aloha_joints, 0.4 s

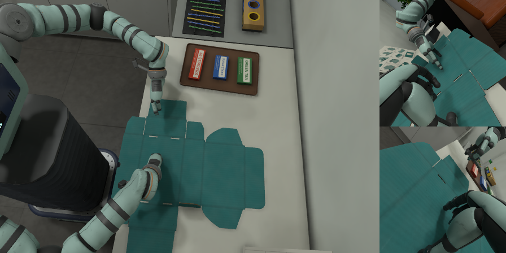R joints 59 38 -55 88 98 -66 -21, 513 -46 19, 10 0 -100, 7 100 1, 52, tips 14 -3 104, 14 86 105, 5 37 62. L joints 40 53 -31 99 115 -76 -27, 483 171 64, 3 -15 -99, -16 97 -15, 31, tips 13 -9 91, 13 -69 92, 5 -36 62. Torso joints 229. Base. Camera 623 -301 941, -1 42 -91, 99 10 3
[0.697, 0.923, -0.538, 1.727, 2.008, -1.328, -0.472, 0.39, 0.013, -0.009, 0.091, 0.013, -0.069, 0.092, 0.005, -0.036, 0.062, 1.027, 0.667, -0.960, 1.529, 1.708, -1.145, -0.368, 0.65, 0.014, -0.003, 0.104, 0.014, 0.086, 0.105, 0.005, 0.037, 0.062, 0.229, 0.000, 0.000, 0.000]

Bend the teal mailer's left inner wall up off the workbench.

[0.414, 1.040, -0.378, 1.925, 2.016, -1.171, -0.537, 0.39, 0.013, -0.009, 0.091, 0.012, -0.070, 0.092, 0.005, -0.036, 0.063, 1.132, 0.500, -0.998, 1.366, 1.723, -1.176, -0.311, 0.74, 0.013, -0.011, 0.103, 0.013, 0.089, 0.104, 0.005, 0.037, 0.062, 0.230, 0.000, 0.000, 0.000]
